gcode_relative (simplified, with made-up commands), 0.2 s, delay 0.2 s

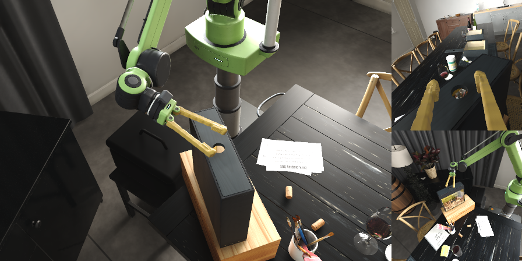R 705 531 476, -30 89 -35, 94 33 1, 64. Camera 1131 909 1186, -45 -47 -76, -69 72 -4

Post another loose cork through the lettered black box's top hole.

G91 G1 X-16.1 Y13.5 Z14.7 A-3.2 B-1.7 C1.9 S64.4
